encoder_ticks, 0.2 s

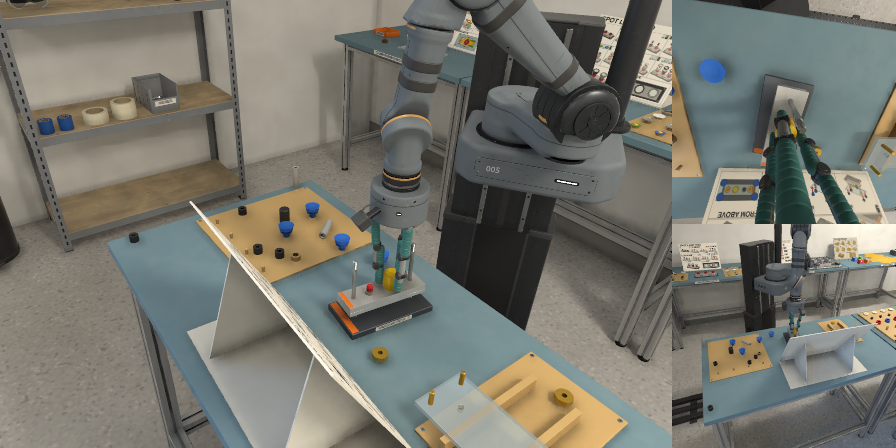R joints -32 94 39 133 -2 10 100, 324 -158 69, 0 0 -100, -26 97 0, 32. Torso joints 869. Base. Camera 1089 20 678, -79 -30 -54, -37 93 2
1679,3118,2494,3557,2028,2157,3191,32,869,0,0,2048

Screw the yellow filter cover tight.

1681,3118,2495,3556,2028,2158,3195,42,869,0,0,2048
